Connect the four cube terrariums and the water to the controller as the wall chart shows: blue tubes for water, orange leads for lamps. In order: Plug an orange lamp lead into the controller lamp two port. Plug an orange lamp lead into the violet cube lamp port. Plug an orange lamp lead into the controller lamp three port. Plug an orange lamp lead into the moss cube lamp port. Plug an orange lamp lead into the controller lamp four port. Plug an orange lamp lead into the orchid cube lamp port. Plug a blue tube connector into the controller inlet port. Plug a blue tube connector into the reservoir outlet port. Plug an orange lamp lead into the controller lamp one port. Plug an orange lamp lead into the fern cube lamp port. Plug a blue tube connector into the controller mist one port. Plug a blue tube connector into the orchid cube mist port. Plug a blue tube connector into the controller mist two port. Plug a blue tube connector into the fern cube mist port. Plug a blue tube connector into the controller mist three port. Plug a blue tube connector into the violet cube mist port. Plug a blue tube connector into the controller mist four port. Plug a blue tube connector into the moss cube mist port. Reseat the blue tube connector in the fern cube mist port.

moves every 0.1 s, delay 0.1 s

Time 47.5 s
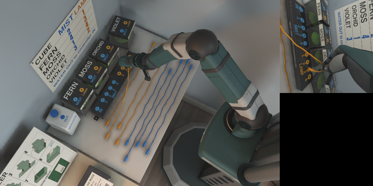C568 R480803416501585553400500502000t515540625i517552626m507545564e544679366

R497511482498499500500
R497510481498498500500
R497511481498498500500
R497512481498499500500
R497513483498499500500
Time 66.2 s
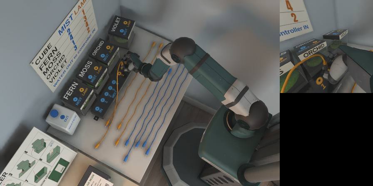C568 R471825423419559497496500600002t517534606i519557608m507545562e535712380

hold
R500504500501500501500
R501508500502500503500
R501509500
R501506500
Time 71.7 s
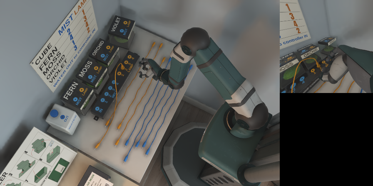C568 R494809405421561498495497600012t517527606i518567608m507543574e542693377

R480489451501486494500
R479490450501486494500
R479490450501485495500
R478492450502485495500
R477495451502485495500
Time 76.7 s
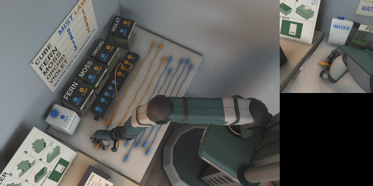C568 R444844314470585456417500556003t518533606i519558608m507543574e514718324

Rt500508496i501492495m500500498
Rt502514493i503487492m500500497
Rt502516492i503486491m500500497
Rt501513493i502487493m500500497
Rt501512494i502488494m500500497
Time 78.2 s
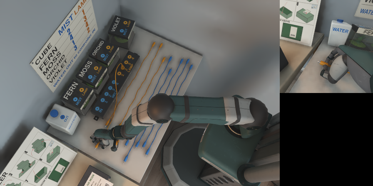C568 R444839315470585456417500556001t518535606i519556608m507544563e515713325

R516455525509496502500t501508496i501492495
R519459531511496502500t501509495i502491495
R521463533513496501500t501511494i502489494
R522464535514496501500t501513493i502488493
R523464535514496501500t501514492i502487491
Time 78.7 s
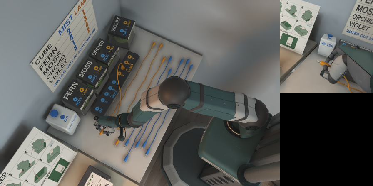C568 R452817329469590470414487550001t518534606i519556608m507545562e523691331

R523464536514496501500t501515492i502486491
R522468538514497500500t502515491
R521472541514498499500
R520478545515499499500
R519483549515499499500
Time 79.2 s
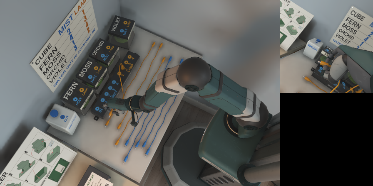C568 R463799349469595491412475540001t517535606i519556608m507545562e536675339

R517488551514500498500
R516491552514501497500
R517493552514501497500
R517493553515501496500
R517492553515501496500
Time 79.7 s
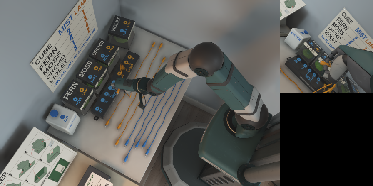C568 R472793376472594516411468532001t517535606i519556608m507545562e544670349

R517492553514501495500
R517492553514501495500
R517493552514501494500
R517493552514501494500
R517493553514501493500
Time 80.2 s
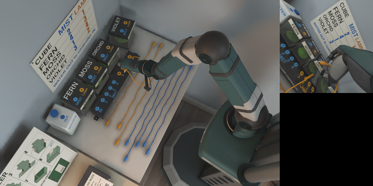C568 R480789404480589540409468525001t517535606i519556608m507545562e549670358

R517493553514500492500
R517493553514500492500
R516493553514500492500
R514495553513500492500
R507498554513499491500
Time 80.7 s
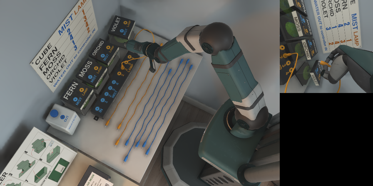C568 R488785432491578562405475518001t517535606i519556608m507545562e553672368

R500502554513498490500
R493506554513497490500
R487509552513496490500
R484511551513495490500
R482513549512495491500
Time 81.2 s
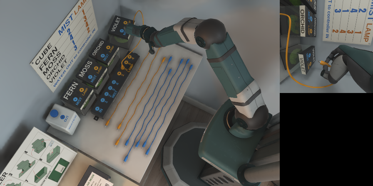C568 R486786461500562578401488509001t517535606i519556608m507545562e552684379

R481515544509497493500
R482517537507497495500
R485516525504498497500
R488513514
R492507506
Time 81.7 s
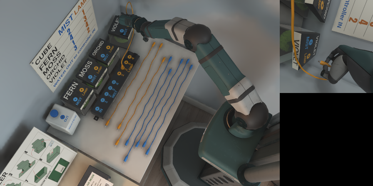C568 R478793483502549587400500503001t517535606i519556608m507545562e547704388

R495504502t502513493i502488492
Rt501509495i501491495
Rt501506497i501494497
hold
hold
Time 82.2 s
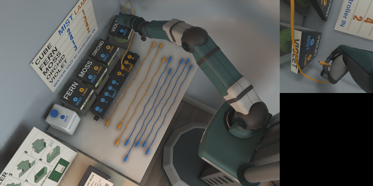C568 R475795485502549587400500502001t517535606i519556608m507545562e546709389

hold
hold
R500504500501500501500
R500509500502500502500
R500514500503500502500
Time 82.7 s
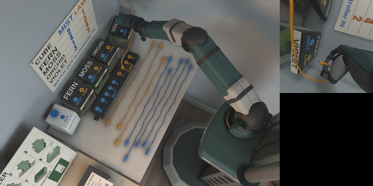C568 R475796485502549587400499502001t517534606i520556608m507545562e546709389

R500515500504500503500
R500513500
R500511500502500501500
R500507500
R500506499
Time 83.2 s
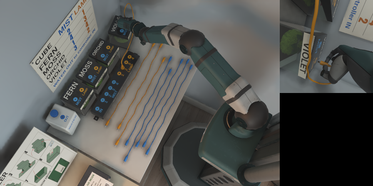C568 R475802485500545589400495502001t517534606i520556608m507545562e545716390

R500504500
R500504500
R500504500
R500505500500500500500t501508496i501492495
Rt501509495i501490494
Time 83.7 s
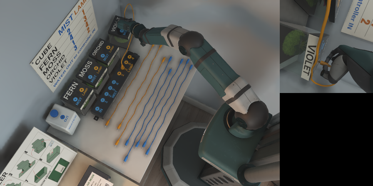C568 R475804485500544590400495502001t517535606i520557608m507545562e545718391

Rt501511494i501489493
Rt502512494i502488493
Rt503514493i503486492
Rt503514492i503486491
hold
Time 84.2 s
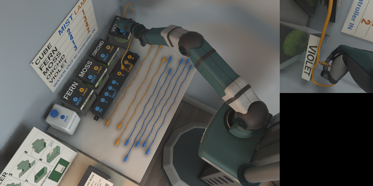C568 R475805485500544590400495502001t517535606i518556607m507545562e545718391

R500504500t503516491i504485490
R500506500i504484489
R501508500t503517490i504484489
R501509500
R501510500
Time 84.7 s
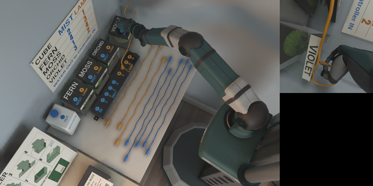C568 R475805485499544590400495502001t516535606i519556607m507545562e545719391

R501511499
R501511499
R501512500
hold
R501509500
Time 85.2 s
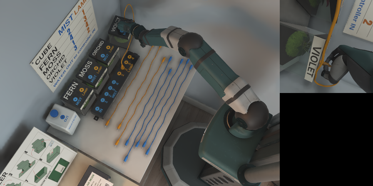C568 R475807485499544590400495502001t516535605i519556607m507545562e544720391

hold
hold
R501503500t502509496i502491495
R501499500t501500500i500499500
R501498500t500498500i500502500
Rt499496500i499504500
